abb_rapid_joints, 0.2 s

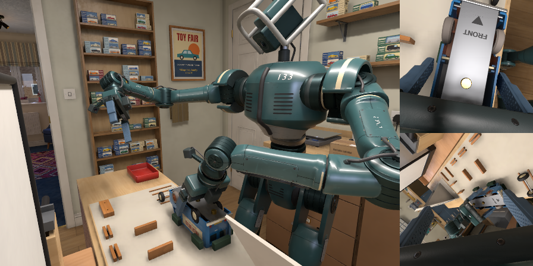R joints 78 61 -64 88 -62 75 61, 524 -242 260, 17 69 -70, -52 -54 -66, 110. L joints 61 29 -76 100 -99 66 -33, 418 -16 63, -6 -52 -85, -99 13 -1, 98. Torso joints 445. Base. Camera 773 432 390, -63 -75 -21, -76 64 -2
T_ROB_R: MoveAbsJ [77.6,60.6,-64.3,87.7,-61.6,75.1,60.7], vmax, fine, tool0;
T_ROB_R: g_MoveTo 109.8;
T_ROB_L: MoveAbsJ [60.9,29.1,-75.6,100.3,-98.6,66.2,-33.4], vmax, fine, tool0;
T_ROB_L: g_MoveTo 97.9;
Set_torso [445.3];
Set_base [0.0,0.0,0.0];

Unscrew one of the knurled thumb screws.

T_ROB_R: MoveAbsJ [78.5,60.1,-65.6,90.2,-64.1,74.9,65.3], vmax, fine, tool0;
T_ROB_R: g_MoveTo 69.8;
T_ROB_L: MoveAbsJ [61.8,30.3,-74.8,101.5,-97.3,67.3,-33.4], vmax, fine, tool0;
Set_base [-0.1,-0.2,0.0];
